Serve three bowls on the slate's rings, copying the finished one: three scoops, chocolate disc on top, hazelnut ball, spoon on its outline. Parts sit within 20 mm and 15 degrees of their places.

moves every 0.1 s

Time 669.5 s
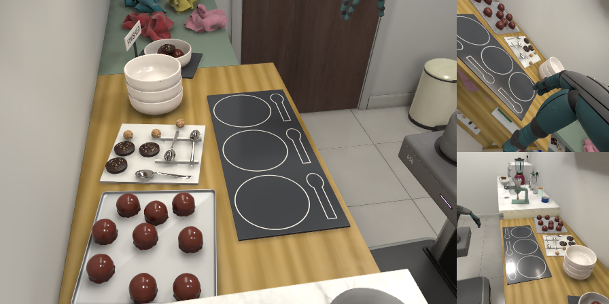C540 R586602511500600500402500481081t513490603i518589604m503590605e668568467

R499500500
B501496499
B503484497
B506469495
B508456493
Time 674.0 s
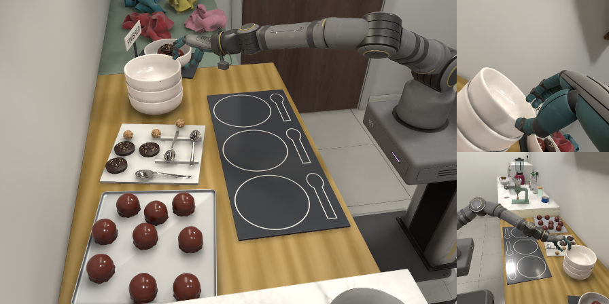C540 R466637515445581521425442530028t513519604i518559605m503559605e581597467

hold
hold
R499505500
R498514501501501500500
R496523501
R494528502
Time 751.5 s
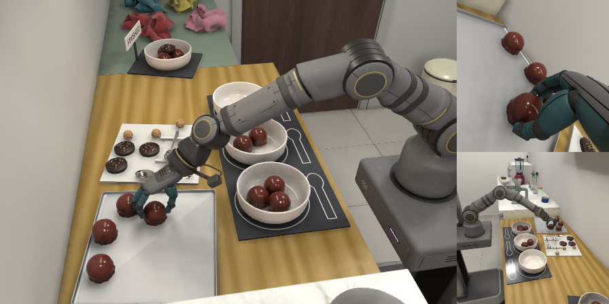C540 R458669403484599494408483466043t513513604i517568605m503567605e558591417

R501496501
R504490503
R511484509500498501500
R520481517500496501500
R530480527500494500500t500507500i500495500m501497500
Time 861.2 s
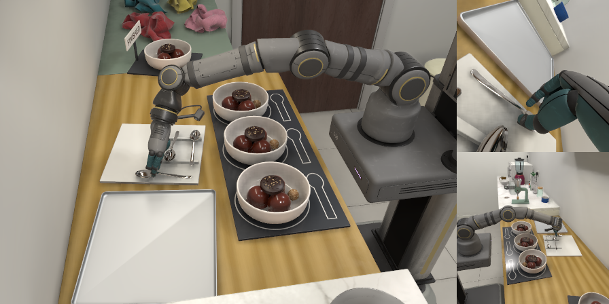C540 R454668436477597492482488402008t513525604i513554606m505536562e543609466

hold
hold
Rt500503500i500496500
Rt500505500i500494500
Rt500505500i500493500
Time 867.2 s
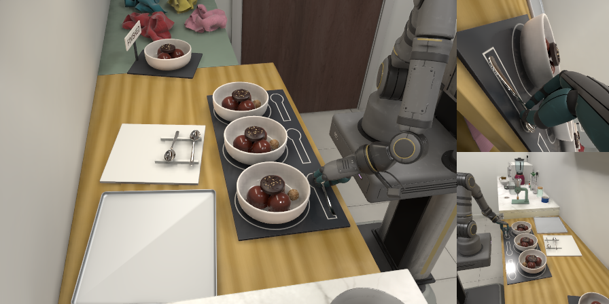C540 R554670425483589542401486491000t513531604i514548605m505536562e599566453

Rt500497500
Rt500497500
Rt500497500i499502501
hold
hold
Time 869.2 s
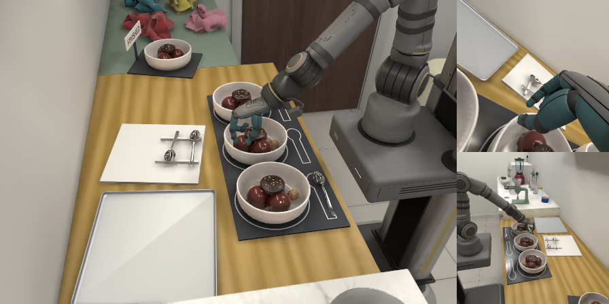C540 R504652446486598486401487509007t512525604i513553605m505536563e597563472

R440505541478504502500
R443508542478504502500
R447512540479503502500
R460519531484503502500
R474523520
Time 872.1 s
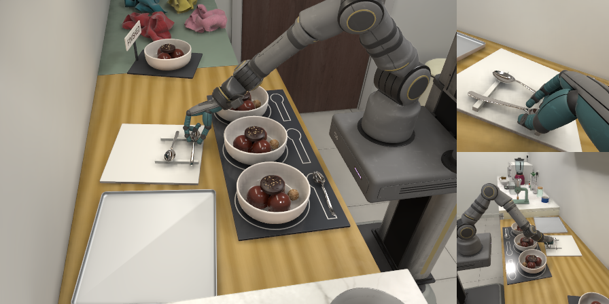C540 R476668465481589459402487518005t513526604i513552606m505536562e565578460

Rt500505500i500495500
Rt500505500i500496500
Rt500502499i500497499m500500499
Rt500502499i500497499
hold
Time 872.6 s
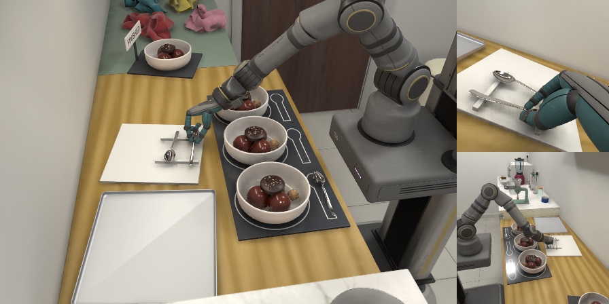C540 R476668465481589459402487518000t513531604i514547605m505537562e565578460

Ri500498500
Rm500500499
hold
Rm500500499
Rm500500499
hold
R500495500
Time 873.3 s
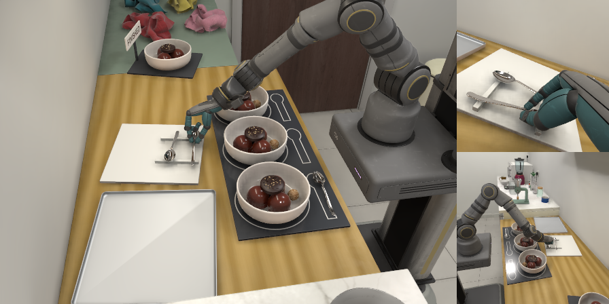C540 R476668465481589459402487518000t513531604i514546605m505537560e565578460

R500487500
R503476503500499500500
R508466508
R518462518501498499500
R531465529501496498500
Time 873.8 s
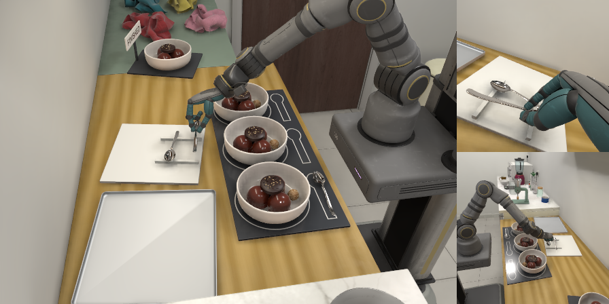C540 R477660466481589459402487517000t513531604i514546605m505537560e571573463

R542474538502494498500
R548484543502493498500
R551491546502493498500
R552495547502493497500
R553497547502493497500
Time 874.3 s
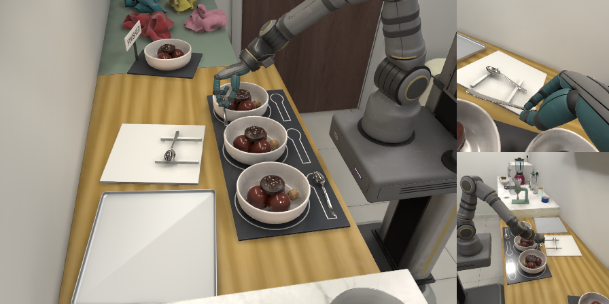C540 R497651484487591460401489508000t513531604i514546605m505537560e585566473

R554498547502493497500
R554499547502493497500
R553499547503494498500t501501500
R552502547503494498500
R551505546503493498500
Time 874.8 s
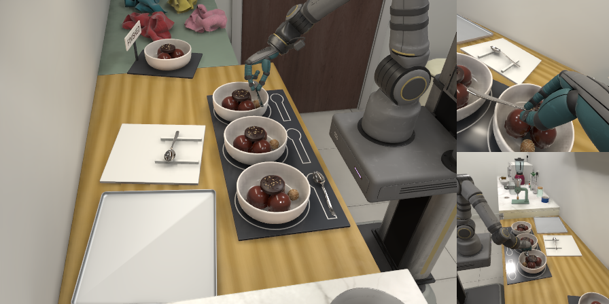C540 R520650503493592462400492499000t513531604i514546605m505537560e593564479

R548513542503493498500t500502500
R542521537502494498500
R533529529502495498500
R522534520i500498499
R512535512
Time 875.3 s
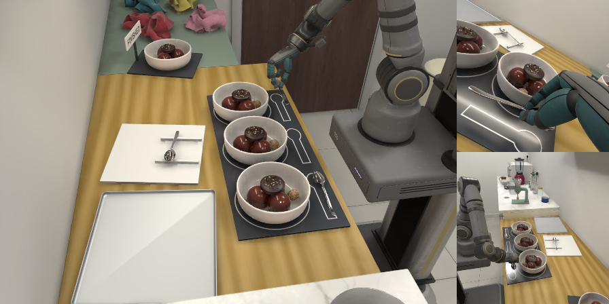C540 R535657516497593465401494491000t513531604i514546605m505537560e583567483

R505533506
R502528502
R500522500
R500515500
hold
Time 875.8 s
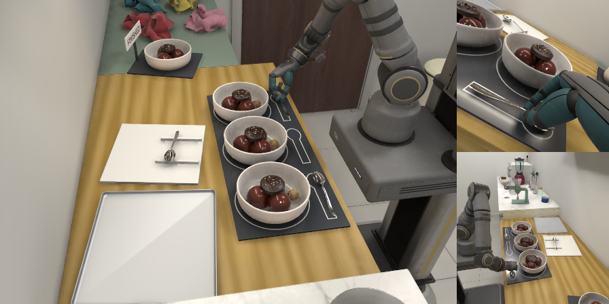C540 R538670518498594465401494491000t513531604i514546605m505537560e573572487

hold
hold
hold
hold
hold
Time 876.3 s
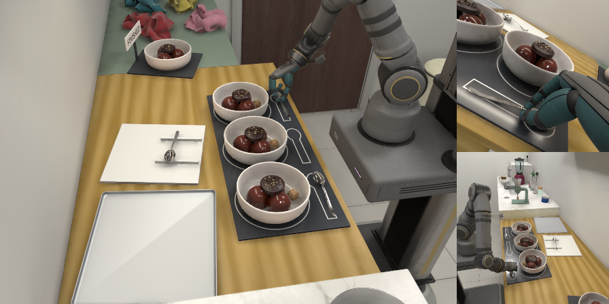C540 R538671518498594465401494491000t513531604i514545605m505537560e572573487

R499499500
hold
Ri500499500
hold
hold
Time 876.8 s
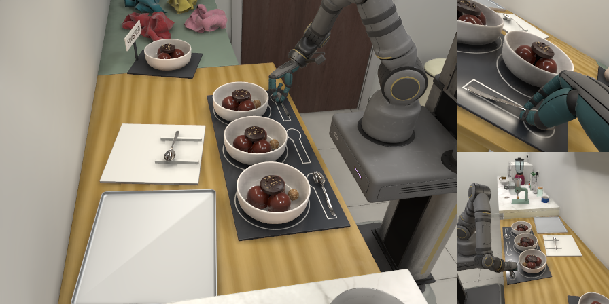C540 R538670518498594465401494491000t513531604i514546605m505537560e572573487

Rt500501500
Rt500499500i500500499
Ri500501500
Rt500498500i500502500
Rt500498500i499503500
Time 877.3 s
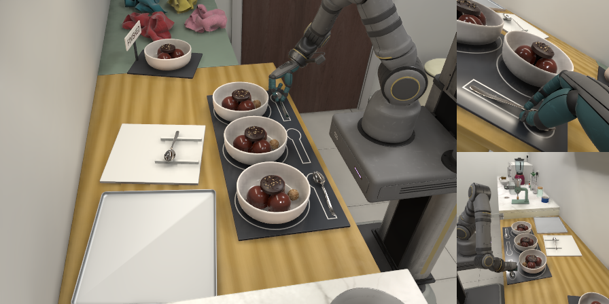C540 R538670518498594465401494491000t513530604i514547605m505537560e572573487

Rt500497500i499504500
Ri499504500m500500501
Rm500500502
Ri500502500
hold
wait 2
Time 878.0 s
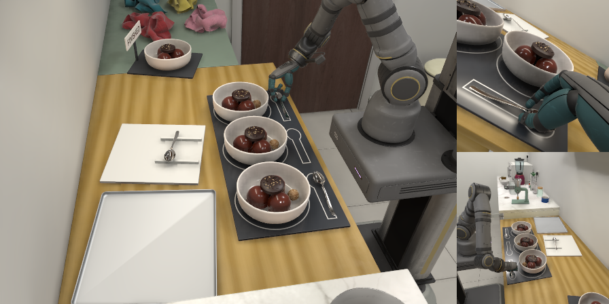C540 R538670518498594465401494491004t513527604i513551605m505537562e572573487

R499492500
R499483500
R497470498
R493462495t500498500i499502500
R482460485501501500500
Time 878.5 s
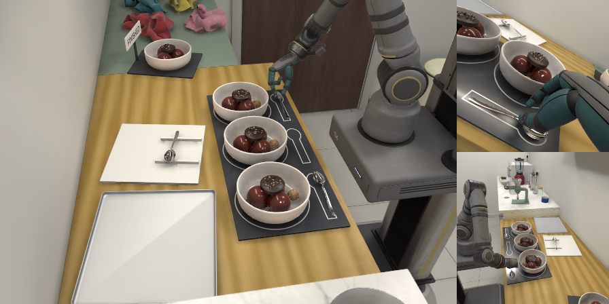C540 R537663518498594465401494490005t513527604i513552605m505537562e579568484

R469463475502503499500
R458474466502504499500
R451484461503504499500i500501500
R448494459503504499500
R447500457503504500500
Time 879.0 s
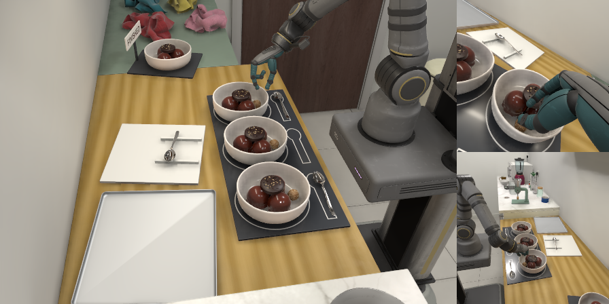C540 R521653505498595469400497495007t513525604i513553605m505537562e591564479

R447503457503504500500
R447505457503504500500e477506481
R447505457503504499500
R447505457503504499500
R447505457503505499500
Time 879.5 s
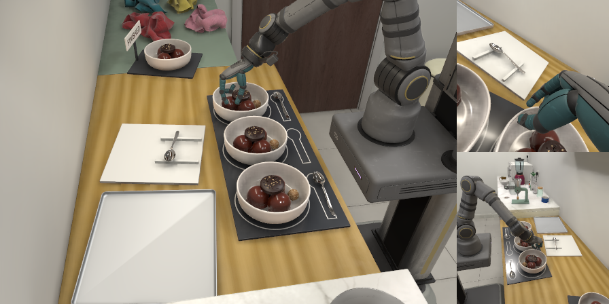C540 R501654490498596472400498500007t513525604i513553605m505537562e582567472

R447506457502505500500
R447506457502504500500
R447507457503504500500
R448508458503504499500e468528467
R451509461503504499500e470531468
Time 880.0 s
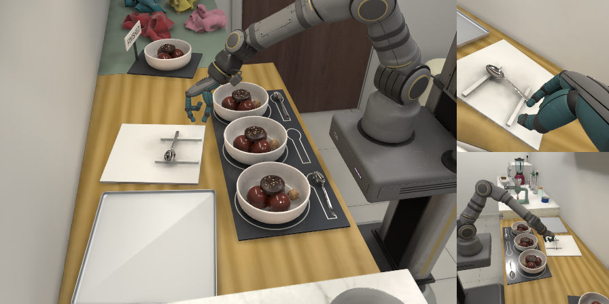C540 R477657471498597477400500506007t513525604i513553605m505537562e569575460

R461512469e474529474
R472514478501502500500e480524483
R484512488e488515491
Re494507497
hold
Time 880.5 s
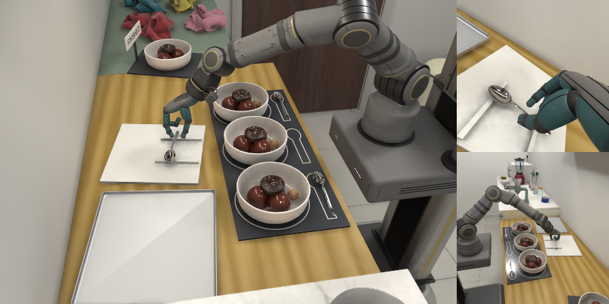C540 R465661461498598478400500509007t513525604i513553605m505537562e561584453

hold
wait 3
R500499502
hold
hold
hold
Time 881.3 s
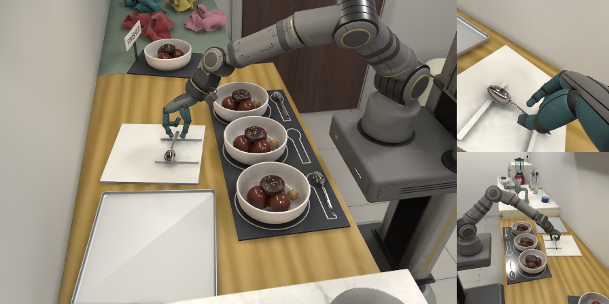C540 R465661462498598478400500509007t513525604i513553605m505537562e561584454

hold
R497502495501500500500
R493505490
R491510486
R491514486
R493515490
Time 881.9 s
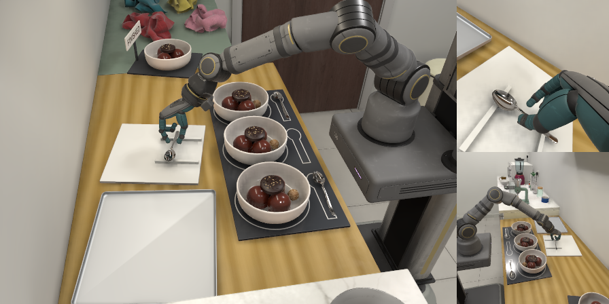C540 R463663459498598479400500509007t513525604i513553605m505537562e559586452

R496514495
hold
hold
hold
Rt500503500i500498500
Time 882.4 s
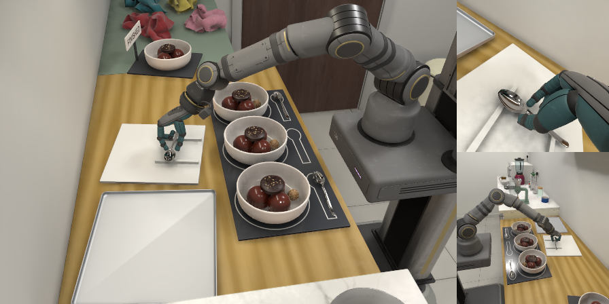C540 R462667457498598479400500509007t513525604i513553605m505537562e558588451

Rt500505500i500496500
hold
Rt500505500i500496500
Rt500502500
Rm500500499
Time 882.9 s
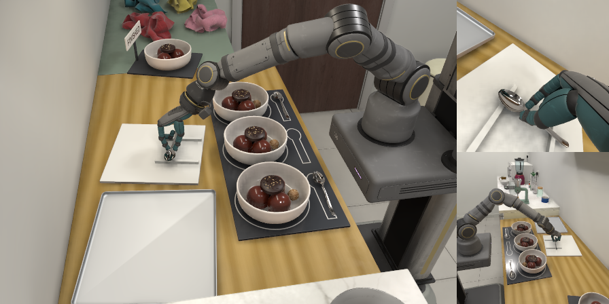C540 R462667457498598479400500509000t513531605i513549605m505537562e558588451

Rt500501500i500499500m500500501
Rt500502499m499500500
Ri500498499m500500499
hold
hold
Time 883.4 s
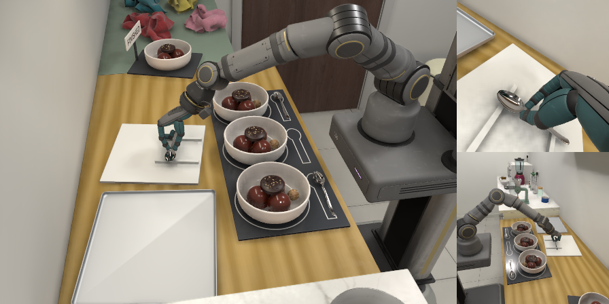C540 R462667457498598479400500509000t513532604i513548605m505537561e558588451

Ri500499500m500500499
Rt500502500m500500499
hold
hold
R500492500
